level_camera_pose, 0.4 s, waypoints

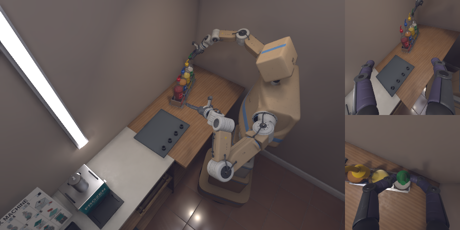R 156 1110 1477, -58 80 15, 25 0 97, 22, tips 0 -18 144, 0 21 145. L 154 911 764, -22 53 82, 97 23 11, 126, tips 0 75 146, 0 -74 147. Base. Camera 1397, 0 80 61, 100 0 0
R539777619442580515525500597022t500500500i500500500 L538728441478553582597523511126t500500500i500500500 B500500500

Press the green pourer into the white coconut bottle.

R539777620443581514525500597007t500537477i500448462 L538728442
